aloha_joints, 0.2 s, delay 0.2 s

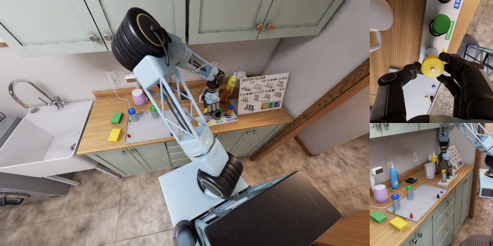R joints -28 43 -72 127 53 52 105, 493 -237 1047, -3 -1 -100, -100 4 3, 54, tips 0 -36 176, 30 26 177, 0 40 179, -30 26 176. Torso joints 592. Camera 6 173 1733, 53 -24 -81, -41 -91 0
[-0.493, 0.758, -1.250, 2.212, 0.926, 0.914, 1.839, 0.35, 0.000, -0.036, 0.176, 0.030, 0.026, 0.177, 0.000, 0.040, 0.179, -0.030, 0.026, 0.176, 0.592]

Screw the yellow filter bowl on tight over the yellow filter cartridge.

[-0.446, 0.638, -1.146, 2.214, 0.790, 0.826, 1.347, 0.44, 0.000, -0.045, 0.176, 0.030, 0.041, 0.177, 0.000, 0.048, 0.178, -0.030, 0.040, 0.177, 0.591]
